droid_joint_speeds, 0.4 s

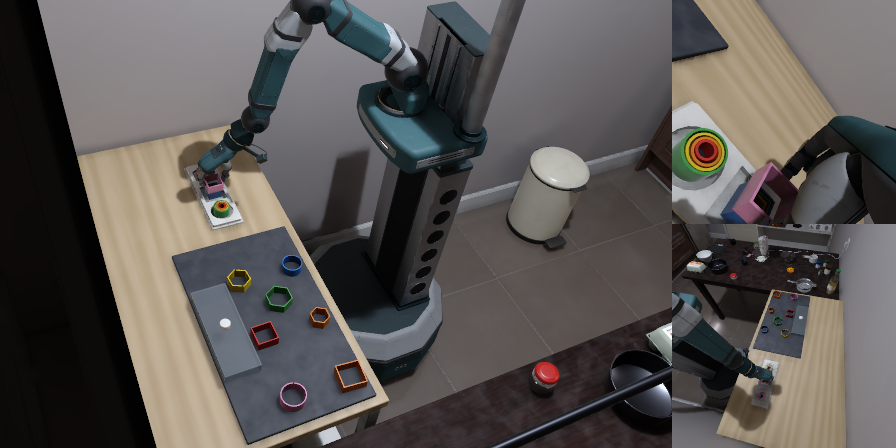R joints 12 47 119 -24 -15, 560 -97 865, 0 -16 -99, 100 1 0, 26, tips 15 17 124, 15 72 126, 7 43 69. Torso joints 721. Base. Camera 1026 1269 2287, -37 -57 -73, -89 43 12

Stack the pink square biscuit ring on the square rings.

[0.00, 0.01, -0.01, 0.00, 0.00, 0.89, 0.000, 0.000, 0.000, 0.000, 0.000, 0.000, 0.000, 0.000, 0.000, 0.000, 0.000, 0.000, 0.000]
